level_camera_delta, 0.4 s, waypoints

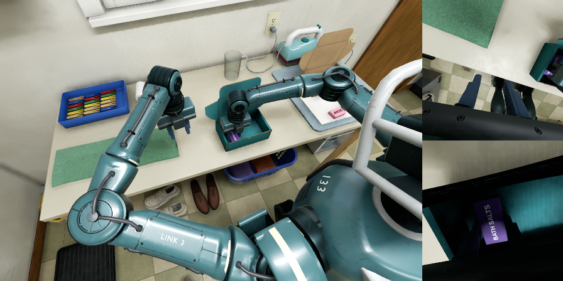R 80 684 465, 0 100 0, 94 0 33, 40. L -112 505 358, 1 100 1, 92 -1 40, 40. Base. Camera 705, -2 84 54, 100 2 0

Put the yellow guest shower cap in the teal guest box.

R500500500500500500524 B500500500
